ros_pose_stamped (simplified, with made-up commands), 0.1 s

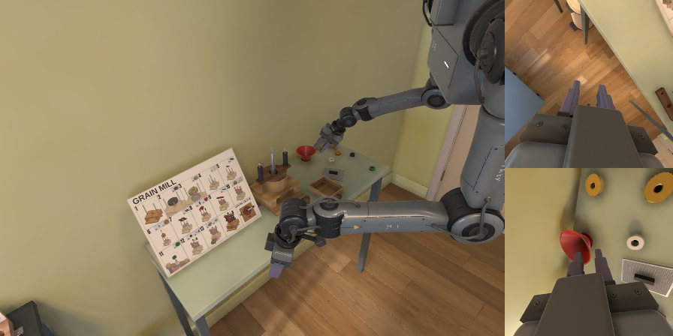R 376 -477 81, 56 -6 -83, -82 9 -56, 24. L 435 270 167, 26 2 -97, 6 -100 0, 34. Base. Camera 300 790 908, 25 -77 -59, -96 -25 -9
right_pose: {position: {x: 0.3757, y: -0.4766, z: 0.0810}, orientation: {x: -0.639, y: 0.711, z: -0.219, w: 0.199}}
right_gripper: {position: 0.0242}
left_pose: {position: {x: 0.4347, y: 0.2699, z: 0.1668}, orientation: {x: -0.991, y: -0.031, z: -0.131, w: 0.004}}
left_gripper: {position: 0.0342}
base: {forward: 0.0000, left: 0.0000, turn_left: 0.000}

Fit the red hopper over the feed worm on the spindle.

right_pose: {position: {x: 0.3821, y: -0.4762, z: 0.0720}, orientation: {x: -0.639, y: 0.710, z: -0.219, w: 0.198}}
left_pose: {position: {x: 0.4346, y: 0.2698, z: 0.1668}, orientation: {x: -0.991, y: -0.031, z: -0.131, w: 0.004}}
